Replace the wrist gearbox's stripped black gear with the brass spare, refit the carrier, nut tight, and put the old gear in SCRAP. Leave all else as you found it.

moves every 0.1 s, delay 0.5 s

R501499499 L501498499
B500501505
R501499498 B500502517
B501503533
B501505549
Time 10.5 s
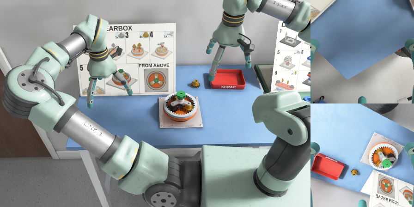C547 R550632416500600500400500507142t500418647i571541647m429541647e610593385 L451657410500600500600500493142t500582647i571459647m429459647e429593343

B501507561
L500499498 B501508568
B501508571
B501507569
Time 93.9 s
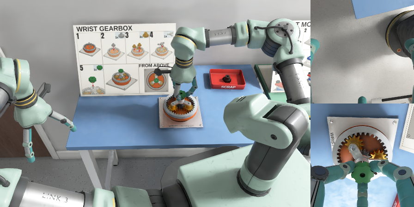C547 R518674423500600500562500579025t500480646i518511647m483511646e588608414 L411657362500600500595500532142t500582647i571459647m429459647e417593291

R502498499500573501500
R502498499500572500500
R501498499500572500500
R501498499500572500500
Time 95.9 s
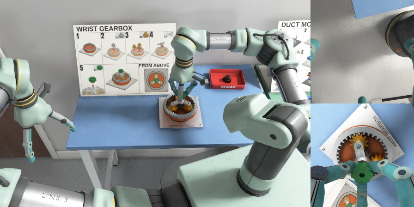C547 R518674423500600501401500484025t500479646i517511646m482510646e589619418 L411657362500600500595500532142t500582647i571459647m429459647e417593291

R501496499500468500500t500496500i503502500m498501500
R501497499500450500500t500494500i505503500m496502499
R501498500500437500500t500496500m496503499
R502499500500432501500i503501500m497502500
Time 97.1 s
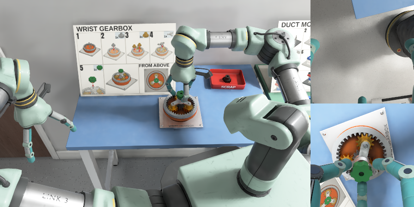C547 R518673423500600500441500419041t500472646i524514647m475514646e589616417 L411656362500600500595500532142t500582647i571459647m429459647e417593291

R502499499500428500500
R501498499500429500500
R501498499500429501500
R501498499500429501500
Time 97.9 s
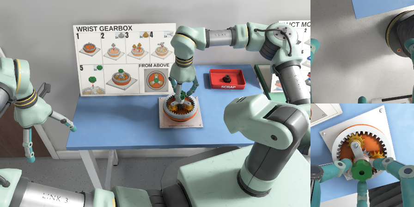C547 R518673423500600499579499438041t500472646i524514647m475514646e588611415 L411657362500600500595500532142t500582647i571459647m429459647e417593291

R501499499501428500500
R502499499501428500500
R501498499500428500500
R501498499500429501500
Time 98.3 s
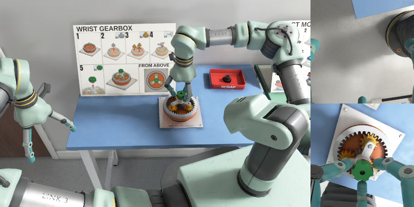C547 R518673423500600499599500510041t500472646i524514647m475514646e589609415 L411657362500600500595500532142t500582647i571459647m429459647e417593291

R501499500500429501500
R502499500500431501500t500503500i496497500m503498500
R502499500500440500500t500504500i495497500m504498500
R501499499500452500500t500504500m504498500
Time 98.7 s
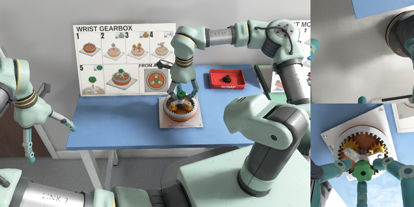C547 R518673423500600500564500577041t500472646i524514647m475514646e588608414 L411657362500600500595500532142t500582647i571459647m429459647e417593291

R501499499500470500500t500504500i495497499m504498500
R501499499500484500500t500504500i495497499m504498500
Rt500504500i495497500m504498500
Rt500504500i500499500m500501500
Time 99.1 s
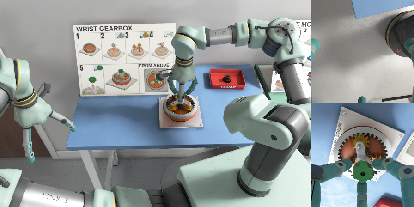C547 R518673423500600500496500600036t500474646i522513647m477513646e589607414 L411657362500600500595500532142t500582647i571459647m429459647e417593291

Rt500503499i495497498m505498498
Rt500509496i486491492m514492493
Rt500516492i477486486m523487487
Rt500518491i475485484m525486485
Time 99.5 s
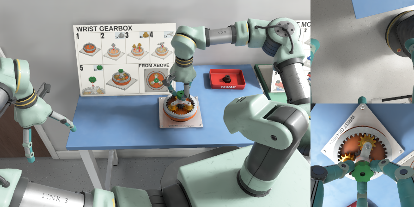C547 R518673423500600500470500595028t500478646i519511647m480511647e588606413 L411657362500600500595500532142t500582647i571459647m429459647e417593291

R502498499500507500500t500512494i482490490m517491491
R502498499500518500500
R502498499500534500500
R501498499500550500500
R502498499500563500500
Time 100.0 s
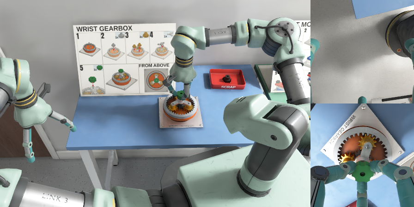C547 R518673423500600500470500595025t500480646i518510646m481510646e588606413 L411657362500600500595500532142t500582647i571459647m429459647e417593291

R502498499500569500500i481490490m517490491
R502498499500572500500i482490491m516490492
R502498498500573500500t500513494i479489489m518489490
R502498498500573500500t500515492i477488486m520488488
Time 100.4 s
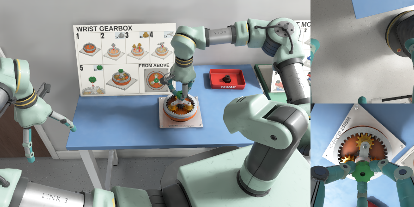C547 R518673423500600500498500600025t500480646i518510646m482511646e588607414 L411657362500600500595500532142t500582647i571459647m429459647e417593291

R502498498500573500500t500517491i475487484m522487486
R502498498500573500500m522487487e498510504
R502498498500573500500
R502498498500573500500
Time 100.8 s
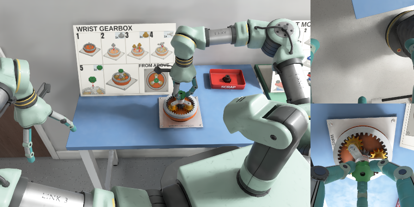C547 R518673423500600500567500575025t500480646i518510647m482511646e588608414 L411657362500600500595500532142t500582647i571459647m429459647e417593291

R502498498500574500500
R502498498499574500500
R502498498499573500500i474489485
R502498498499573500500
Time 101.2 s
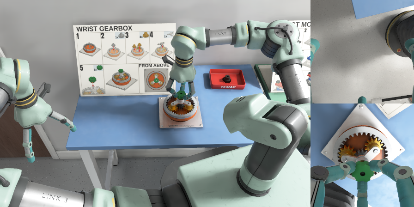C547 R518673423500600500600500506025t500480646i518509646m482511646e589610415 L411657362500600500595500532142t500582647i571459647m429459647e417593291

R502498498500573499500
R501498497500573499500
R501498497500573500500
R501498497500573500500
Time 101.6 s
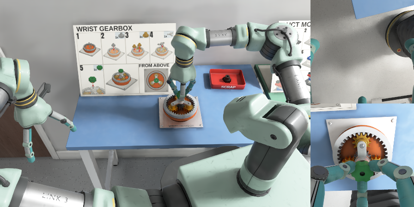C547 R518673423499600500574500433025t500480646i518509646m482510646e589612416 L411657362500600500595500532142t500582647i571459647m429459647e417593291

R501498498500573500500
R501498498499573500500
R501498498500573500500
R501498498500573500500
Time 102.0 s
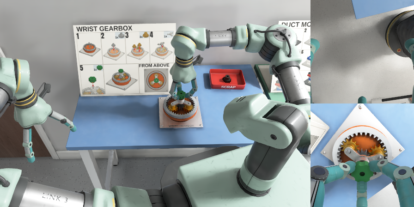C547 R518673423500600500505500400025t500480646i518510646m482510646e589614417 L411657362500600500595500532142t500582647i571459647m429459647e417593291

R501498498500573500500
R501498498500573500500
R501498498500574500500
R501498498500561500500t500509496i487494494m512494495
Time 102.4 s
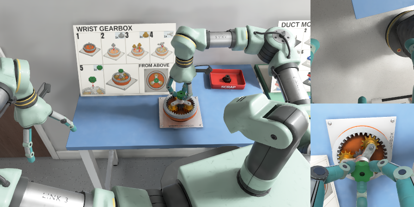C547 R519673423500600500433500426025t500480646i517510646m481510646e589617417 L411657362500600500595500532142t500582647i571459647m429459647e417593291

R501498498500539500500t500499500i500499500m501500500
R501499499500515500500t500498500i501500500m499501500
R501499499500496500500t500497500i502501500m498501500
R501500500500477500500t500497500i503502500m498501500
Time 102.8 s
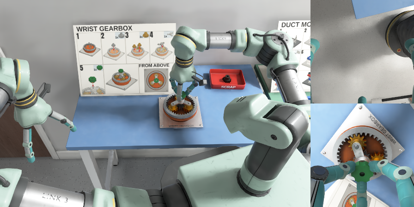C547 R518673423500600500400500495025t500480646i517510646m481510646e589620418 L411657362500600500595500532142t500582647i571459647m429459647e417593291

R502500500500456500500t500495500i506504500m496502500
R502499500500439501500i505503500m497503500
R502499500500429501500
R501499499500425501500t500498501
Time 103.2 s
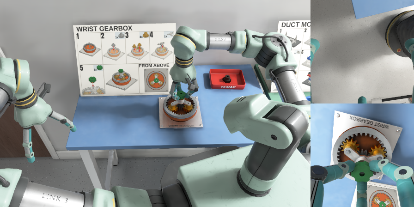C547 R518673423500600500403500525029t500477646i519511647m479511647e588621419 L411657362500600500595500532142t500582647i571459647m429459647e417593291

R501499499500424500500
R501499499500423500500
R501498499500423500500
R501498499500423500500
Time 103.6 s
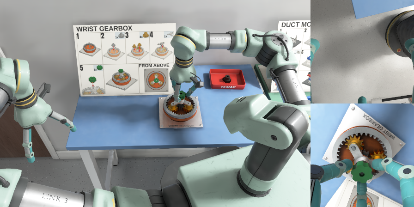C547 R518674423500600500404500471039t500473646i524514647m476514647e589619418 L411657362500600500595500532142t500582647i571459647m429459647e417593291

R502499500500423500500
R502499500500423500500
R502499500500423501500
R501499499500423501500
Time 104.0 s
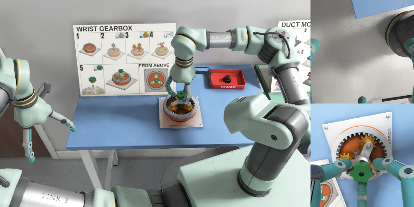C547 R518674423500600500456500410041t500471647i524514647m475514647e589615417 L411657362500600500595500532142t500582647i571459647m429459647e417593291

R501498499500423501500
R501498499500423500500
R501498499500423500500
R502499499500423500500
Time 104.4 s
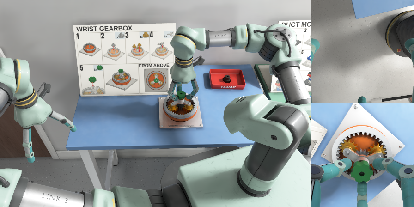C547 R518674423500600500536499407041t500471647i524514647m475514647e589612416 L411657362500600500595500532142t500582647i571459647m429459647e417593291

R502499499500423501500
R502499500500423501500
R502499500500423501500
R501499499500423500500
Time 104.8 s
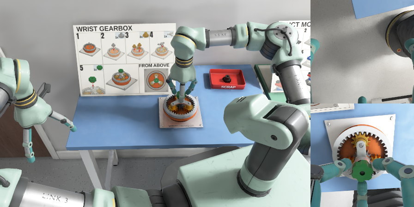C547 R518674423500600500593499464041t500471647i524514647m475514647e588610415 L411657362500600500595500532142t500582647i571459647m429459647e417593291

R501499499500423500500
R501499499500423500500
R501498499500423500500
R501498499500430501500t500506500i496498500m505497500
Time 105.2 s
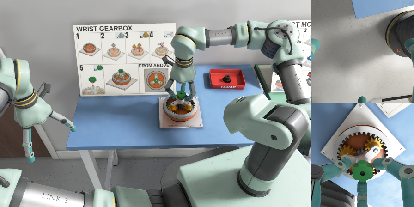C547 R519674423500600500590500544041t500471647i524514647m475514647e589608414 L411657362500600500595500532142t500582647i571459647m429459647e417593291

R501498499500442501500
R502499499500460500500t500506500i496498500
R502499500500477500500t500506500i496497500m505497500
Rt500506500i496497500m505497500
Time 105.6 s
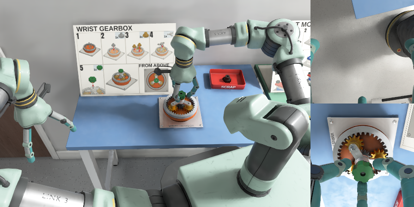C547 R518674423500600500528500596041t500471647i524514647m475514647e588607414 L411657362500600500595500532142t500582647i571459647m429459647e417593291

Rt500506500i496497500m501500500
Rt500507497i491495496m509495496
Rt500514492i483490490m519490489
Rt500517490i479488487m523488486
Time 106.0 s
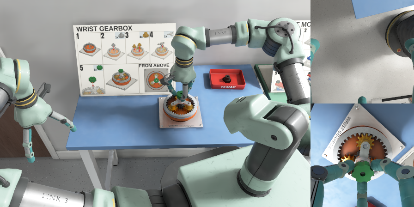C547 R518673423500600500477500597030t500478647i520512647m480511647e588606414 L411656362500600500595500532142t500582647i571459647m429459647e417593291

Rt500514493i484490491m518491490
Rt500513494m517491491
hold
R501498500
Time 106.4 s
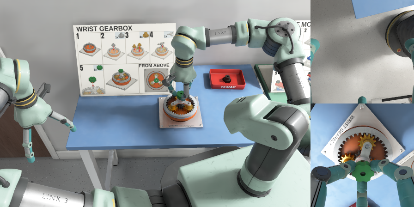C547 R518674423500600500473500596026t500480647i518511647m481510647e588606414 L411657362500600500595500532142t500582647i571459647m429459647e417593291

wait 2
R501498500500511500500t500516492i481489489m520490489
R501498500500525500500t500524487i472484481m529485481
R501498500500543500500t500528484i468482476m533482476
R501498500500557500500t500530481i465481472m535480472
R501498500500566500500m535480472
R501498500501570500500
R501498500501572500500
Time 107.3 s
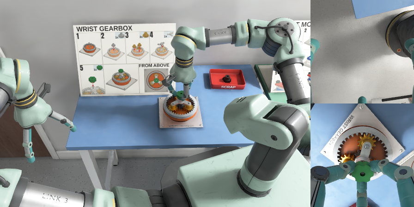C547 R518674423500600500478500598025t500480646i518510646m482510646e588607414 L411656362500600500595500532142t500582647i571459647m429459647e417593291

R502498500501573500500
R502498500500573500500
R502498500500573500500
R502498500500573500500e500510504
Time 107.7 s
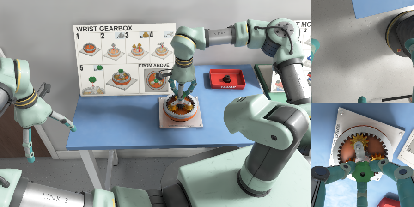C547 R518674423500600499536501593024t500481646i518510646m482510646e588607414 L411657362500600500595500532142t500582647i571459647m429459647e417593291

R502498500500573500500
R502498499500572500500
R502498499500572500500
R502498499500572500500
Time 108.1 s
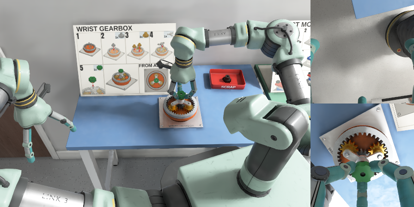C547 R518674423500600500591500541024t500481646i518510646m482510646e588608414 L411657362500600500595500532142t500582647i571459647m429459647e417593291

R502498499500573500500
R502498499500573500500
R502498499500571500500
R502498498500562499500
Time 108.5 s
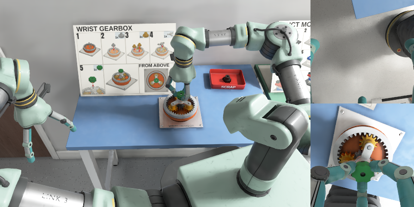C547 R518674423500600500594500466024t500481646i518510646m482510646e589611416 L411657362500600500595500532142t500582647i571459647m429459647e417593291

R502498498500553500500
R502498498500545500500
R502498498500542500500
R502498498500540500500
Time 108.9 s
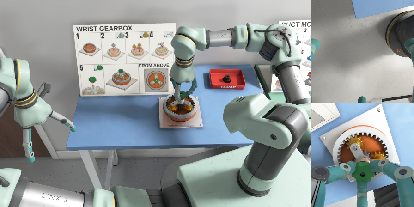C547 R518674423500600500542500409024t500481646i518510646m482510646e589613416 L411657362500600500595500532142t500582647i571459647m429459647e417593291

R502498498500540500500
R502498498500540500500
R501498498500540500500
R501498498500540500500t500529482i464482472m534478472
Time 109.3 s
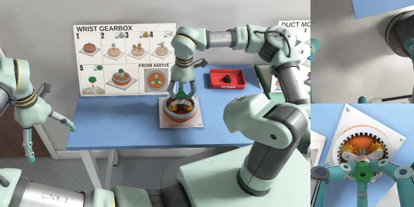C547 R518674424500600500486500401024t500481646i518510646m482510646e589615417 L411657362500600500595500532142t500582647i571459647m429459647e417593291

R501498498500540500500
R501498498500540500500
R501498498500540500500
R501498498499540500500i463484472m532477472
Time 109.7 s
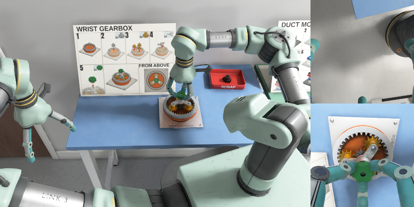C547 R518674424500600500446500416024t500481646i519509646m483511646e589616417 L411657362500600500595500532142t500582647i571459647m429459647e417593291

R501498498499540500500
R501498497499540500500i460486472m530474473
R501498497500539500500
R501498497500533500500i459488472m528473474
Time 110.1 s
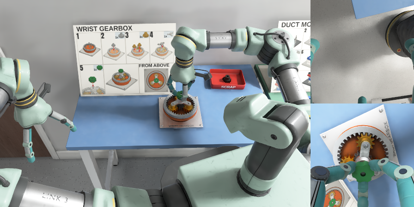C547 R518674424500600500416500446024t500481646i519508646m484512646e589618418 L411657362500600500595500532142t500582647i571459647m429459647e417593291

R501498497500525500500
R501498497500519500500i458490472m527471474
R501499499500500500500
Rt501529482i457491471m526470474
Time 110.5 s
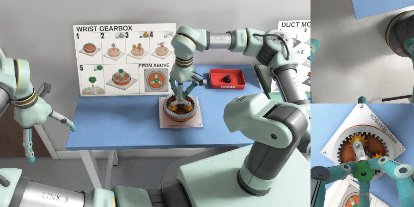C547 R519674424500600500401500485024t500481646i521507646m486513645e589620418 L411657362500600500595500532142t500582647i571459647m429459647e417593291

hold
hold
Rt501529482i457491471m526470473
Rt501528483i458490472m527471474
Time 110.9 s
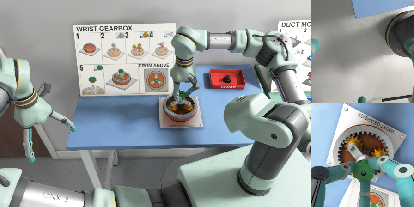C547 R519674424500600500401500511024t500481646i522506646m487514645e589620418 L411657362500600500595500532142t500582647i571459647m429459647e417593291

R501498499500500500500t500514493i477493489m515486490
R501498499500498500500t500499500i500499500m501500500
R501496499500497500500t500498500i501501500m499501500
R501492498t500498500i502502500m497501500
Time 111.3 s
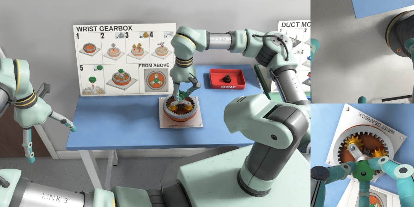C547 R519674424500600500400500505024t500481646i521507646m486513645e589620418 L411657362500600500595500532142t500582647i571459647m429459647e417593291

R502483498t500497500i502502500m497501500
R502471499t500491500i506506500m491503500
R503458495t500481500i512511500m482507500
R504447488t500476500i518514500m477510500
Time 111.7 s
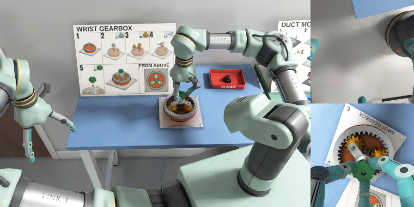C547 R519674424500600500400500502028t500479646i523507646m485514646e589620418 L411657362500600500595500532142t500582647i571459647m429459647e417593291

R507444477t500474500i522516500m475512500
R511446465t500476500i522514500m477512500
R513455458i514510500m484508500
R514465457500500501500
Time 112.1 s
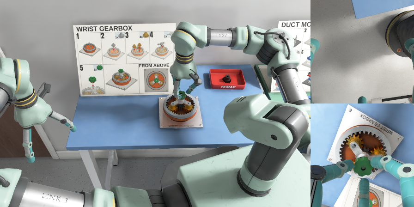C547 R519667423500600500400500501044t500470646i528513646m477517646e589615417 L411657362500600500595500532142t500582647i571459647m429459647e417593291

R512476464
R509484474
R506491483500500500500m499500500
hold
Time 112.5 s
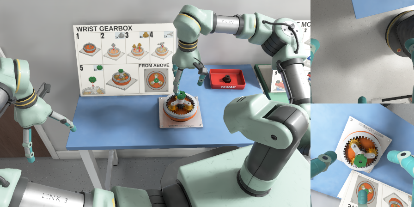C547 R521651415500600500400500501103t500440647i552530647m449530647e590604413 L411657362500600500595500532142t500582647i571459647m429459647e417593291

hold
hold
hold
hold
